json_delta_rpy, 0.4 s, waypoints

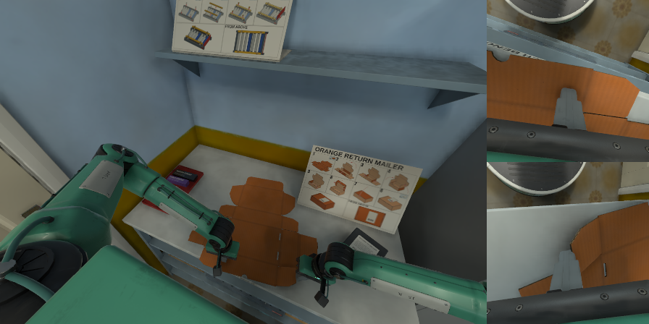R 405 -58 35, -6 34 -94, -15 93 35, 0. L 360 217 15, 0 1 -100, -17 98 1, 0. Base. Camera 130 32 766, 68 31 -66, 41 -91 0

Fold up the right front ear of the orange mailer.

{"right": {"position": {"x": -8.6, "y": 52.6, "z": 17.0}, "rotation": {"roll": 0.5, "pitch": -0.2, "yaw": 0.2}}, "left": {"position": {"x": 0.1, "y": -1.1, "z": -4.8}, "rotation": {"roll": -0.7, "pitch": 0.0, "yaw": -0.2}}}
